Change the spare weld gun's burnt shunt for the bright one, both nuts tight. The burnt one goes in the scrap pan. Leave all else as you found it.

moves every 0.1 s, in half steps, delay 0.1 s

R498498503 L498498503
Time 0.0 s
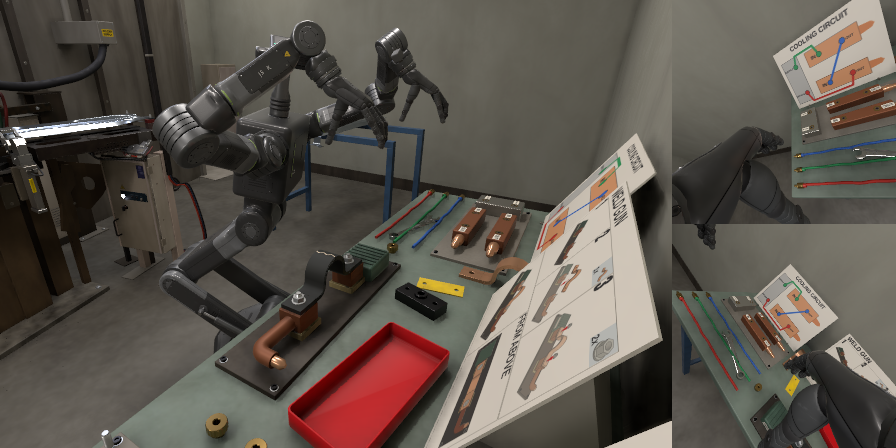C524 R511544464500600500599500484096t515488623i521606624m504606625r487607622l472604602e427537439 L564543539500600500401500515096t515512623i521394624m504394625r487393622l472396602e540536611

B502495495
B508484484
R499498497 B514470471
B518461462
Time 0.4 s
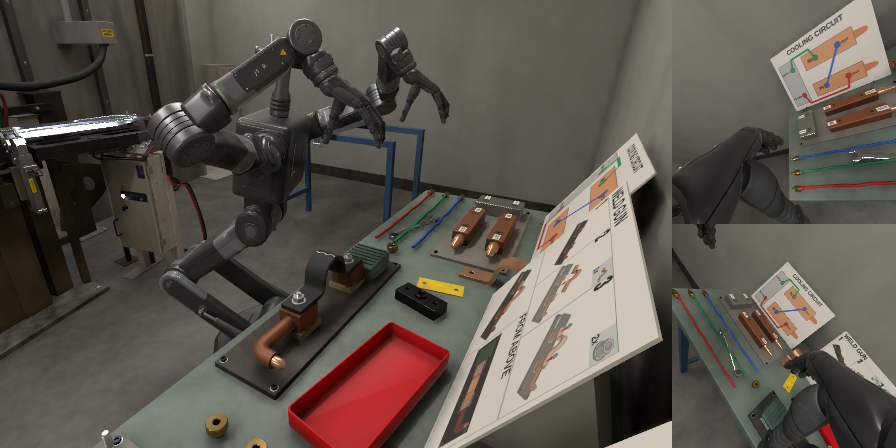C524 R508543460500600499598500482096t515488623i521606624m504606625r487607622l472604602e425538436 L564542534500600499402500518096t515512623i521394624m504394625r487393622l472396602e541536606

B518459461
B516466467
B510480480
hold
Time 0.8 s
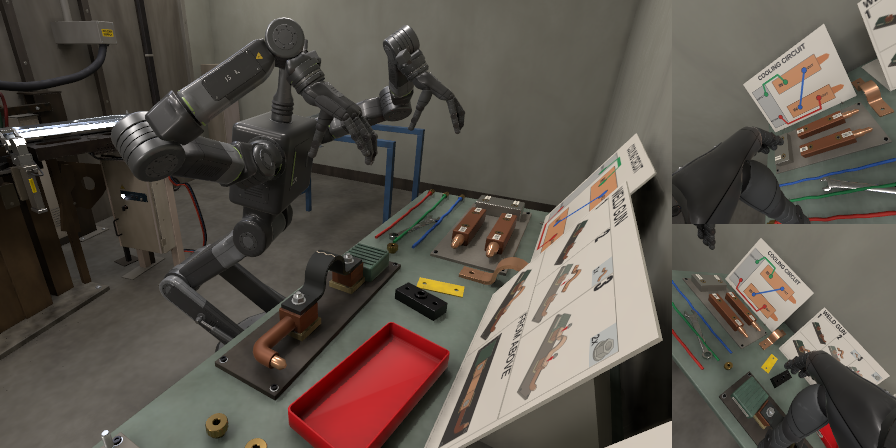C524 R502545433500600501596501472096t515488623i521606624m504606625r487607622l472604602e416538422 L564544501500600501404499528096t515512623i521394624m504394625r487393622l472396602e549536579

hold
hold
hold
hold
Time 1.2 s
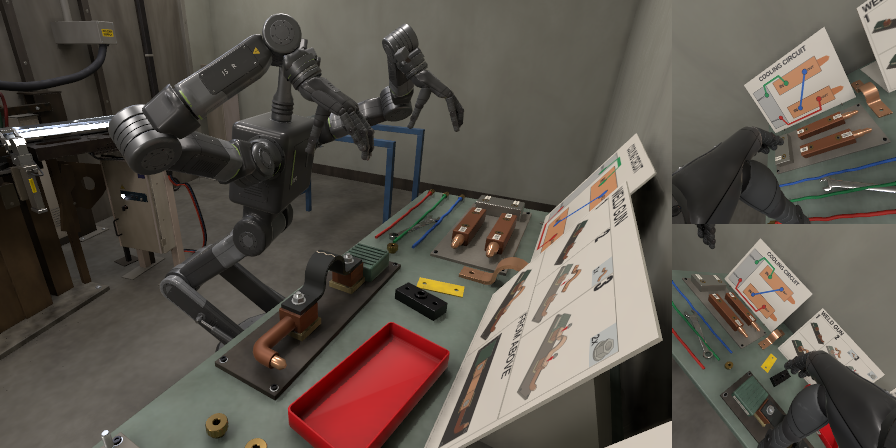C524 R501544437500600499596500472096t515488623i521606624m504606625r487607622l472604602e414536421 L564543505500600500404500528096t515512623i521394624m504394625r487393622l472396602e550536577

hold
hold
hold
hold
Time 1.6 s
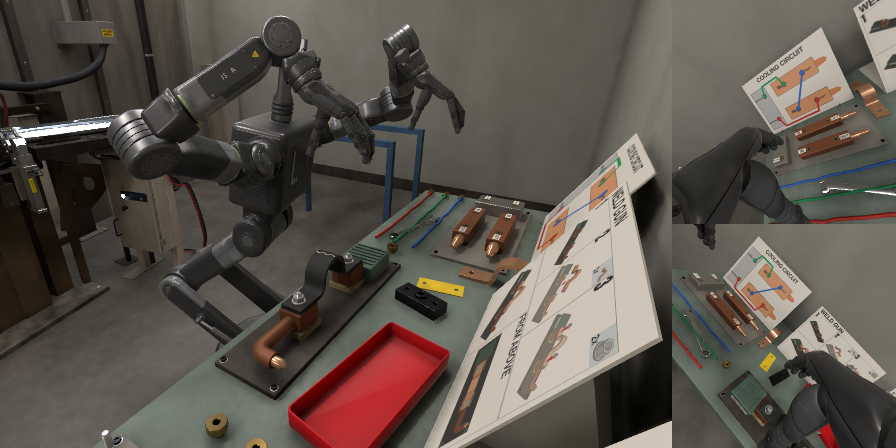C524 R501544435500600500596500472096t515488623i521606624m504606625r487607622l472604602e415537421 L564543502500600500404500528096t515512623i521394624m504394625r487393622l472396602e550536576

L499498502
L497498501
Rm500498500 L499498502
Ri498500500m500481499r500489501l500498501
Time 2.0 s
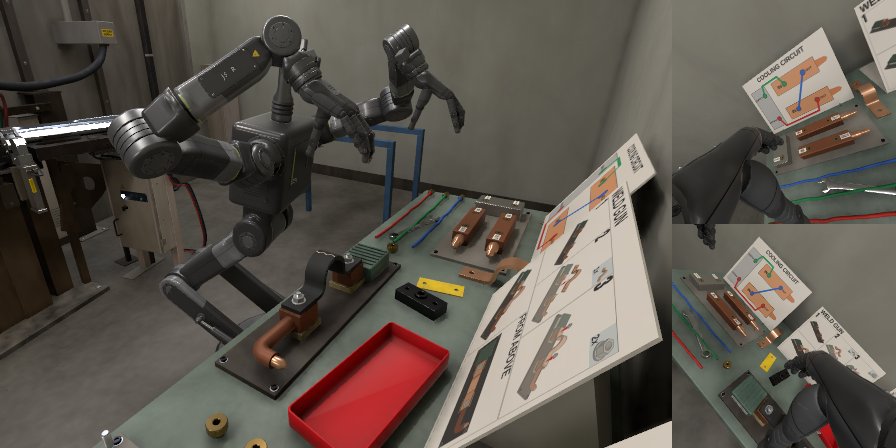C524 R501544435500600500596500472096t515488623i521606624m504606625r487607622l472604602e415537421 L564543502500600500404500528096t515512623i521394624m504394625r487393622l472396602e550536576

Ri496500500m500456485r500458494l502476507
Ri495500500m502446462r502437467l506446496
Rm502461457r503451448l507440468
Ri498500500m502484471l505464455
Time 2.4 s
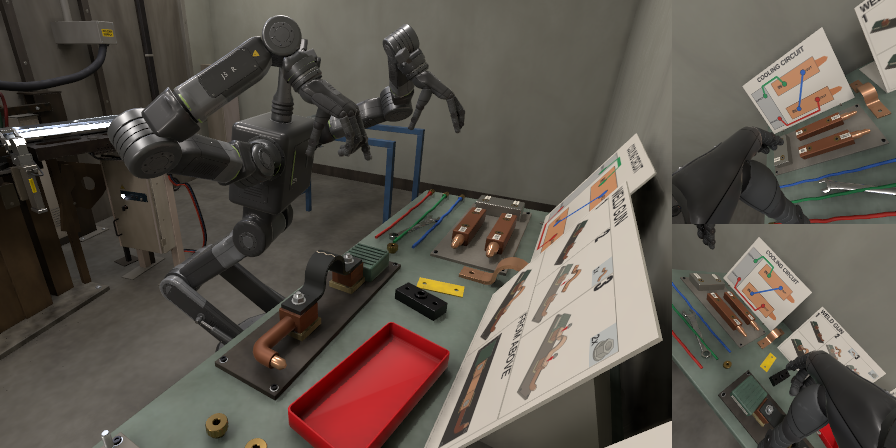C524 R501544435500600500596500471075t515488623i516605624m505552598r489548601l476560605e415537421 L564543503500600500404500528096t515512623i521394624m504394625r487393622l472396602e550536576

Rl501491466
Rm500499494l500501485
Ri500499500m500500495r500501495l500501494
R501508498500510500500t500506502i500494502
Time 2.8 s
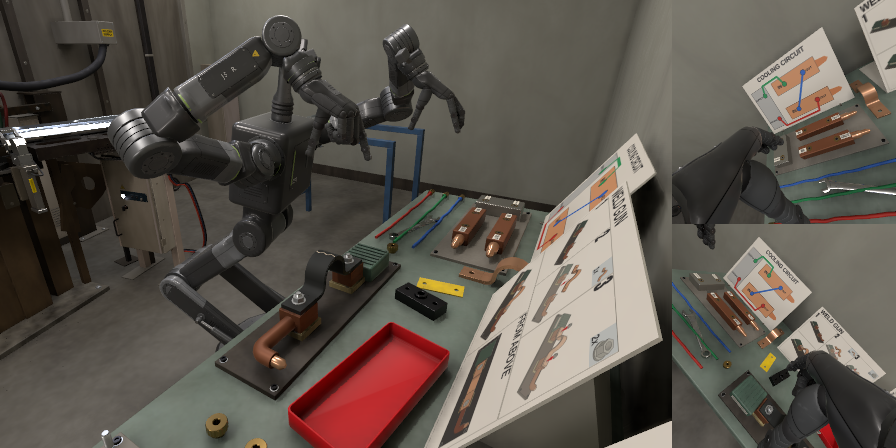C524 R501544435500600500596500472071t515488623i515605624m506543577r490539570l479539561e415537421 L564543503500600500404500528096t515512623i521394624m504394625r487393622l472396602e550536576

R503526488500528500500t500511501i500489501
R506540480500548500500t500511501i500485501
R508546477500564500500t500511500i500489500
R508546477498572499500t500511500i500490500
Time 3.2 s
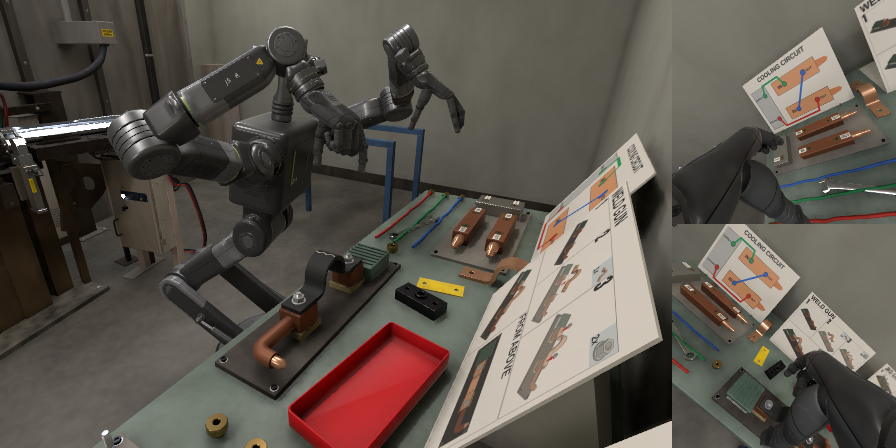C524 R502550432500600501587500452052t515499625i515590626m506544574r490540566l479539559e414538421 L564543503500600500404500528096t515512623i521394624m504394625r487393622l472396602e550536576

R507546478498574499500t500511500i500489500
R508546477498576499500t500511500i500489500
R508546477500576500500t500510500i500489500
R508544477500576500500t500510500i500488500
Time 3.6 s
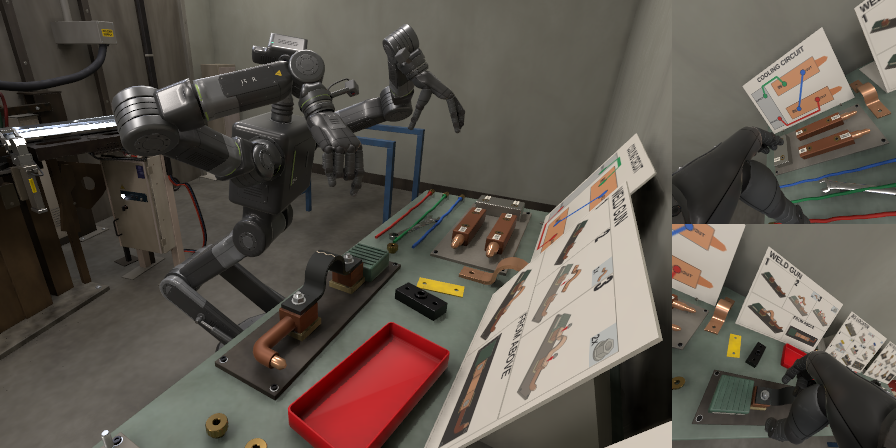C524 R504560427500600500553500415032t515513625i515577626m506544574r490540566l479539559e415528425 L564543503500600500404500528096t515512623i521394624m504394625r487393622l472396602e550536576

R508546477499576502500t500509500i500494500
R508546477500576500500t500509500i500494500
R508546477500576500500t500501499i500495499
R506544475498576499500t500505499i500490498m500500498r500500498l500500498
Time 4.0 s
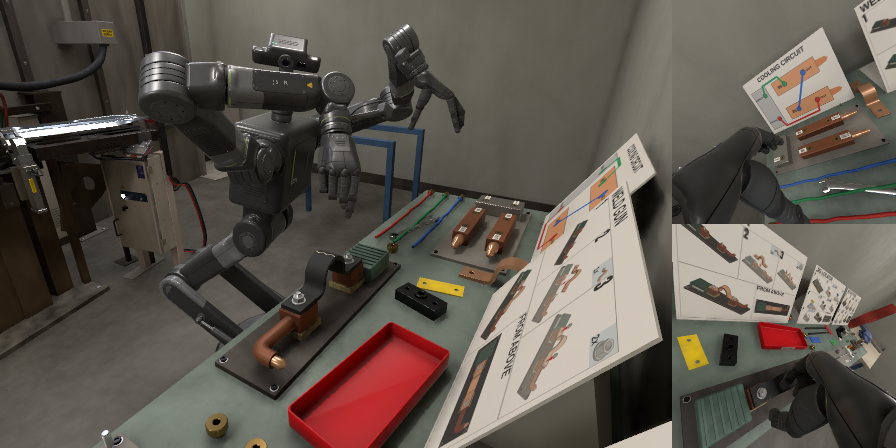C524 R505570421500600501499501400016t515524625i516567626m506543574r490540566l479539559e428513432 L564543503500600500404500528096t515512623i521394624m504394625r487393622l472396602e550536576

R506546475498576499500t500501500i500499500m500500501r499500500l501500500
R507544478498566499500t500504500i500498500m500500501r500500499
R505540482500550500500t499501501i499504501r500500501l500500501
R502528489500530500500
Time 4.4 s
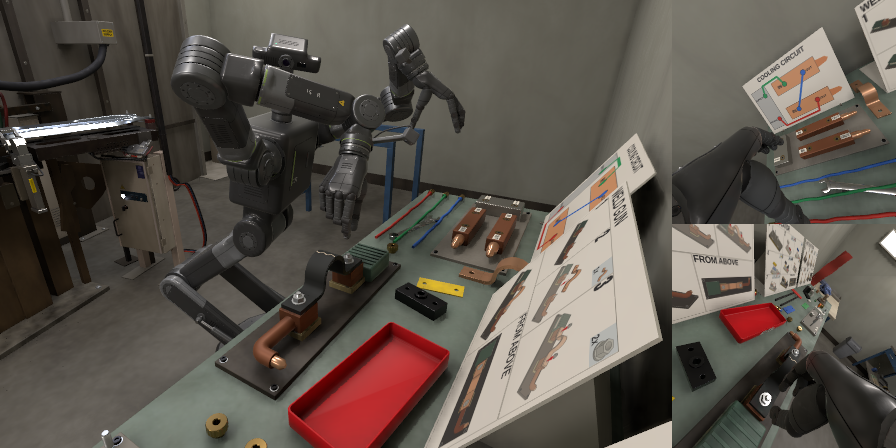C524 R507579416500600500456500410011t515527624i515564625m506543574r490540566l479539559e443508434 L564543503500600500404500528096t515512623i521394624m504394625r487393622l472396602e550536576

R499512497
R499502502t500501500i500501500
hold
hold
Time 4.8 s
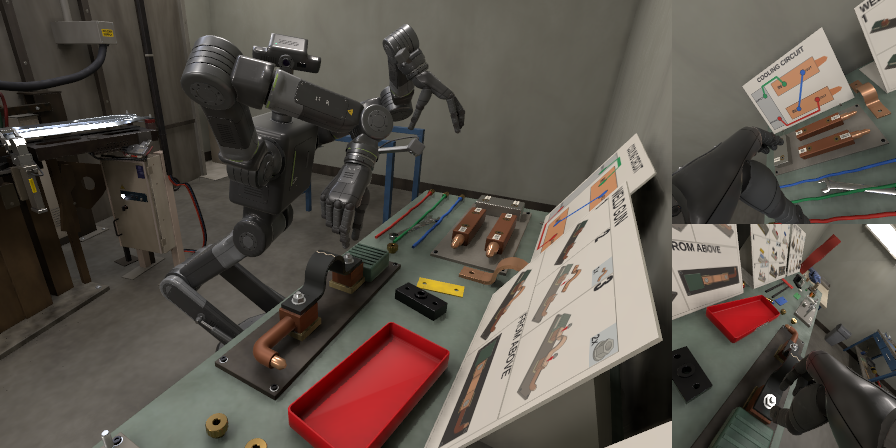C524 R507581416500600500451500413012t515527625i515566626m506543574r490540566l479539559e445508433 L564543503500600500404500528096t515512623i521394624m504394625r487393622l472396602e550536576

hold
hold
R498494503
hold
hold
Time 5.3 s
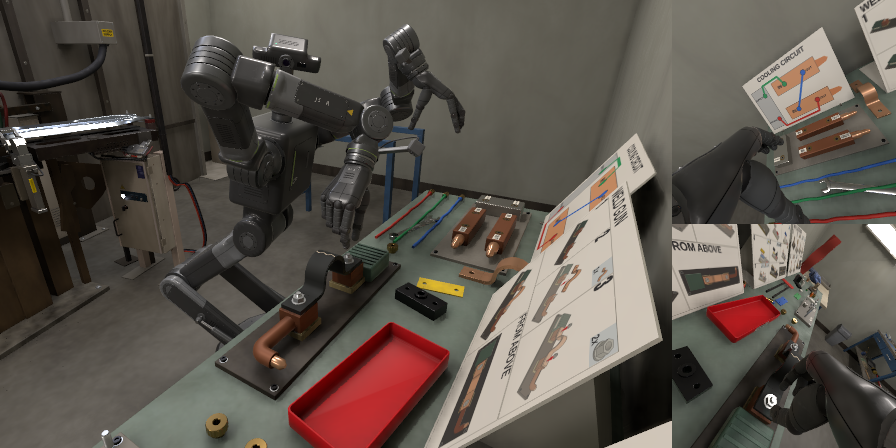C524 R507581416500600500451500413012t515527625i515566626m506544574r490540566l479539559e445509433 L564543503500600500404500528096t515512623i521394624m504394625r487393622l472396602e550536576

hold
R498500503
R496510502
R492524502
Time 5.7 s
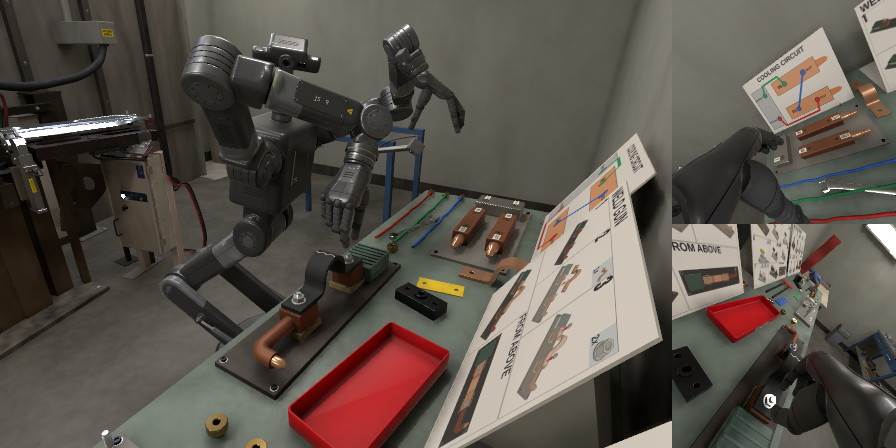C524 R507581416500600500451500413012t515527625i515566626m506544574r490540566l479539559e445508433 L564543503500600500404500528096t515512623i521394624m504394625r487393622l472396602e550536576

R492534502
R493534500
R497528501
R498522503
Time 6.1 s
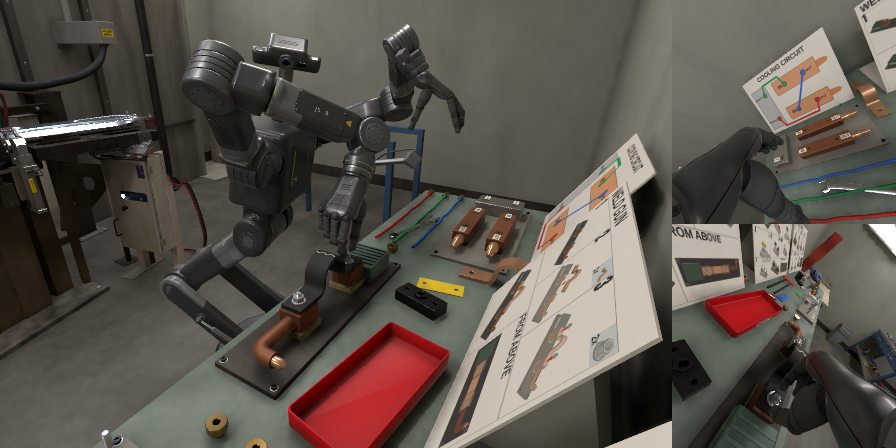C524 R506588415500600500451500413012t515527625i515566626m506544574r490540566l479539559e445510432 L564543503500600500404500528096t515512623i521394624m504394625r487393622l472396602e550536576

R498512503
hold
hold
R499498502500504500500
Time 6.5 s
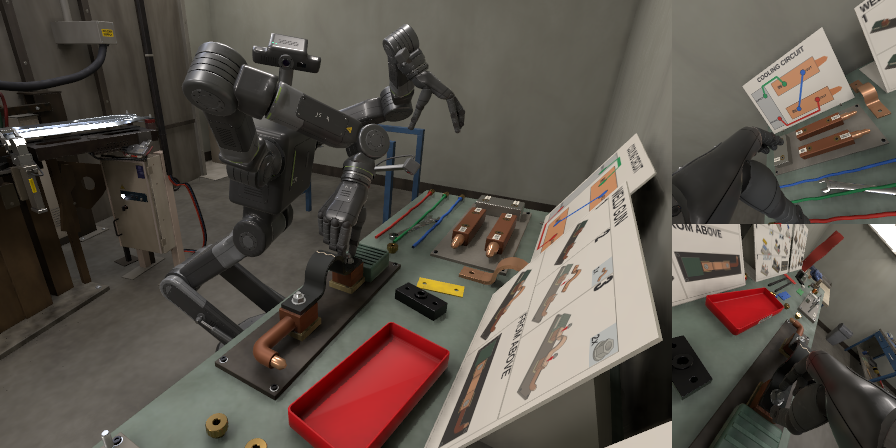C524 R506590416500600500451500413012t515527625i515566625m506544574r490540566l479539559e446511431 L564543503500600500404500528096t515512623i521394624m504394625r487393622l472396602e550536576

R497496501500506500500t500505499i500497500
R496496502500502500500t500507499i500495500
R498496503500496500500i500495500
R498496503t500502500i500495500
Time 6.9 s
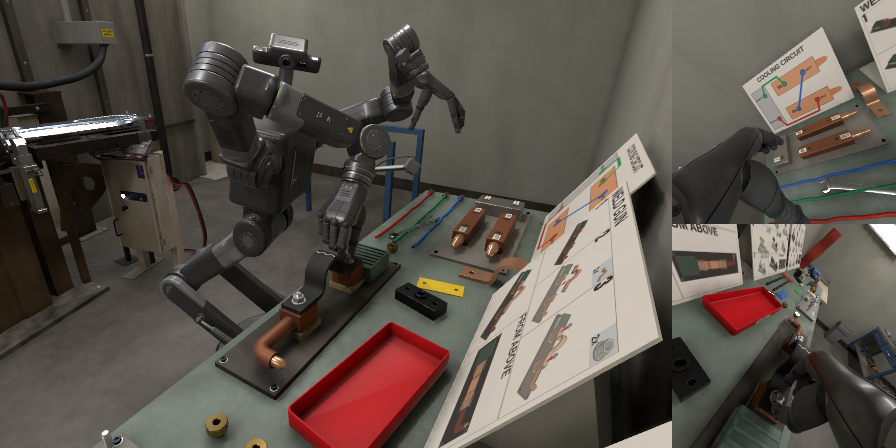C524 R505590415500600500450500414006t515532624i515562626m506543574r490540566l479539559e447511431 L564543503500600500404500528096t515512623i521394624m504394625r487393622l472396602e550536576

Ri500497499
Rt500505499i501493498m500500498r500500499l500500499
Rt501510497i502490497m500500497r500500497l501500497
Rt501511496i502489496m500500497
Rt501512496i502488496m500500497r500500497l501501497
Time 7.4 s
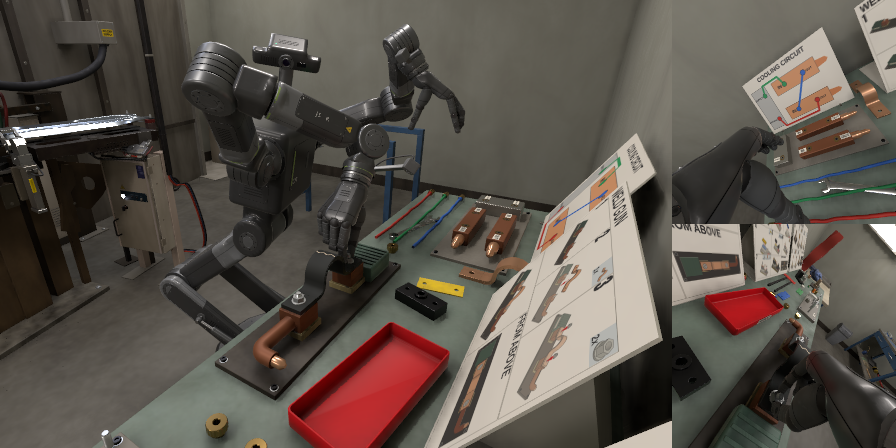C524 R505590415500600500451500413004t515533624i516560626m506544573r490540565l479539558e446511431 L564543503500600500404500528096t515512623i521394624m504394625r487393622l472396602e550536576

Rm500500497r500500497
R499496502500478500500m500500497r500500497l500500498
R499496502500436500500m500500497r500500497l500500498
R499496502501402498500
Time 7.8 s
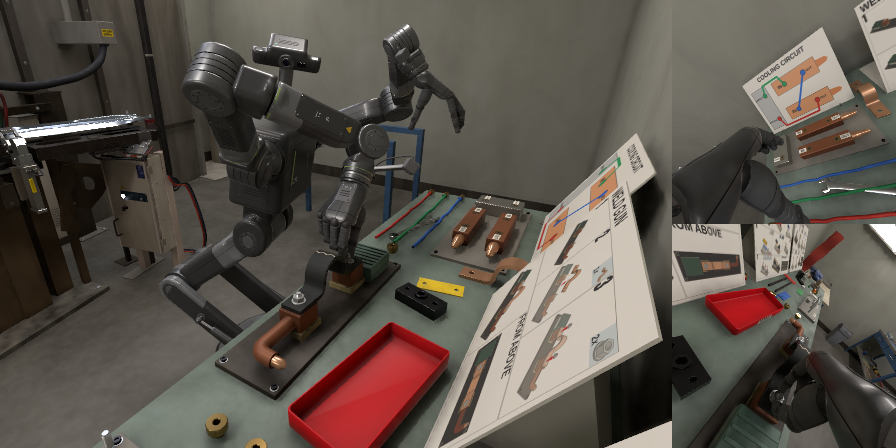C524 R505590415499600500454500411004t515533624i516560625m506544569r490540561l479540555e445511431 L564543503500600500404500528096t515512623i521394624m504394625r487393622l472396602e550536576

R498496503501388498500m500500497r500501497l500501498
R498496503500388500500
R500496504498388499500m500500497l500501498e385582487
R501496506498392499500t499511497m500500497r500501499
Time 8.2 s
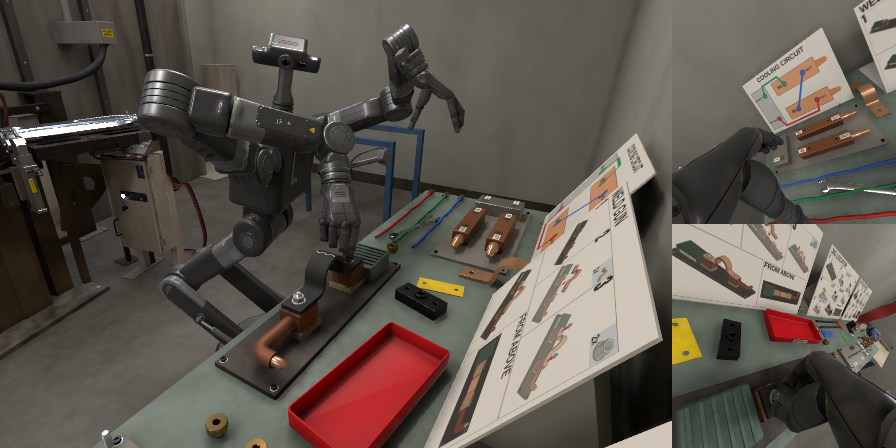C524 R505590415500600501521501402004t516533624i516560625m506544566r490540558l478541552e424523425 L564543502500600500404500528096t515512623i521394624m504394625r487393622l472396602e550536576

R500496507500396500500
R498498506500400500500
R498498503500404500500t501510497m500501499r499501499l500501499
R498496503500408500500e471556493
